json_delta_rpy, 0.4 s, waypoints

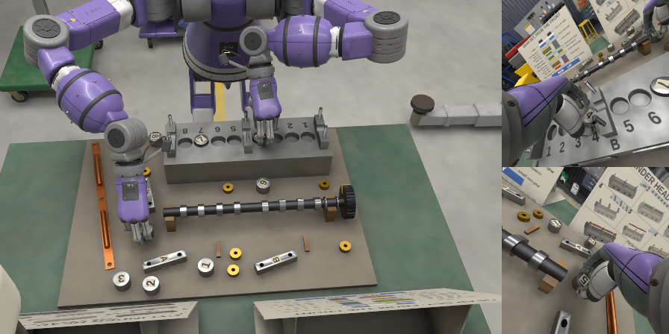R 601 -223 39, 0 0 -100, 100 1 0, 27, tips 15 27 124, 24 69 125, 7 69 124, -10 41 60. L 385 60 109, 0 0 -100, -99 -17 -1, 42, tips 15 -18 124, 24 -76 125, 6 -76 125, -10 -40 65. Base. Camera 1260 -48 1001, -65 6 -76, 8 100 1

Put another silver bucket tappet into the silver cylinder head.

{"right": {"position": {"x": 0.0, "y": -0.1, "z": 9.0}, "grip": 0.13, "thumb": {"thumb_x": 2.1, "thumb_y": 20.8, "thumb_z": -6.0}, "index": {"index_x": -1.5, "index_y": -10.5, "index_z": -2.9}, "middle": {"middle_x": -0.4, "middle_y": -9.5, "middle_z": -3.3}, "ring": {"ring_x": 0.0, "ring_y": 1.0, "ring_z": -3.0}}, "left": {"position": {"x": 8.1, "y": -0.2, "z": 60.2}, "rotation": {"roll": 0.0, "pitch": -0.1, "yaw": -6.1}, "grip": 0.46, "thumb": {"thumb_x": 0.1, "thumb_y": 0.9, "thumb_z": -0.2}, "index": {"index_x": 0.0, "index_y": -0.8, "index_z": 0.0}, "middle": {"middle_x": 0.0, "middle_y": -0.7, "middle_z": -0.2}, "ring": {"ring_x": 0.0, "ring_y": 0.0, "ring_z": 0.2}}, "base": {"forward": 0.0, "left": -0.2, "turn_left": 0.0}}
